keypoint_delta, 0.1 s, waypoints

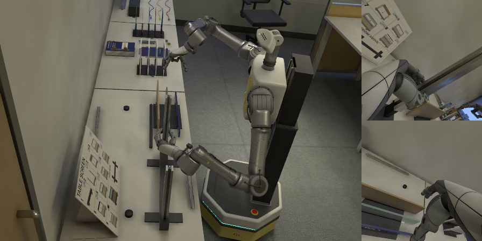R 65 1033 1825, 0 100 0, -98 0 18, 104, tips 9 -10 133, 26 112 135, 7 113 135, -11 44 71. L 28 1126 1357, -5 -8 100, 100 -2 5, 22, tips 15 -31 134, 26 -69 136, 7 -69 135, -11 -47 60. Base. Camera 1317, 6 61 79, 100 -9 0

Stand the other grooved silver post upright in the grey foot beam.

R500500500501500501501500501t500500500i500500500r500500500 L500503500485501500514500501t502469488i498517494m498515494r500501500 B500499500
